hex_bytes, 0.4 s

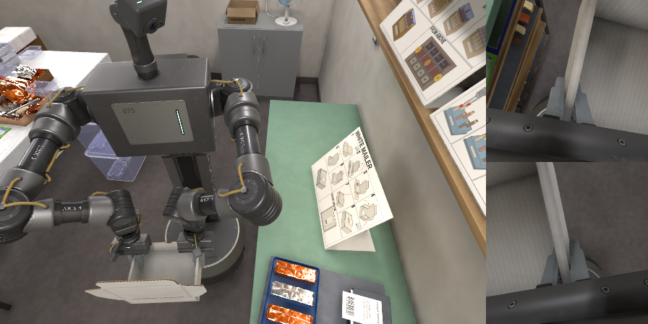R -376 879 306, 1 93 -37, -100 0 -4, 9. L -166 873 310, 2 93 -37, -100 0 -4, 9. Base. Camera 978, -2 75 66, 100 2 0

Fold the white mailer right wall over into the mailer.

8047F77FC800800800EDD8017F77FA800800800F247E37FDA15
